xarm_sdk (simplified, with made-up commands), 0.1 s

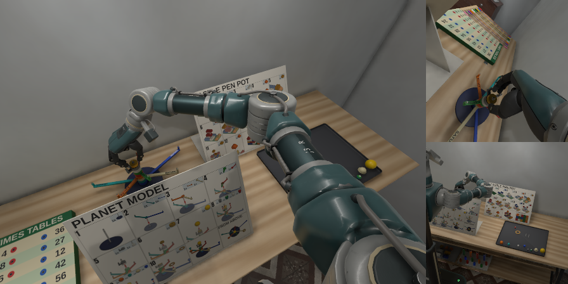R 576 53 158, 0 -1 -100, 0 100 -1, 30, tips 15 23 125, 23 65 124, 6 71 126, -10 40 66, -21 40 60. Base. Head -24 50. Camera 124 -35 702, 59 -26 -77, -41 -91 0
arm.set_servo_cartesian([575.6, 52.9, 157.9, -179.7, -0.2, 179.9])
arm.set_gripper_position(267)
arm.move_thumb(15.5, 22.7, 124.8)
arm.move_index(23.3, 65.0, 123.9)
arm.move_middle(6.0, 70.7, 125.5)
arm.move_ring(-9.8, 40.0, 66.1)
arm.move_little(-21.1, 39.5, 59.7)
base.move(0.0, 0.0, 0.0)
head.move(-24.0, 49.9)

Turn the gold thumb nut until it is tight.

arm.set_servo_cartesian([573.9, 60.5, 153.6, -179.5, -0.2, 180.0])
arm.set_gripper_position(289)
arm.move_thumb(15.4, 22.9, 124.8)
arm.move_index(24.3, 72.0, 125.9)
arm.move_middle(6.0, 71.1, 125.1)
arm.move_ring(-9.8, 40.2, 65.3)
arm.move_little(-21.8, 39.6, 59.2)
base.move(0.0, -0.1, 0.0)
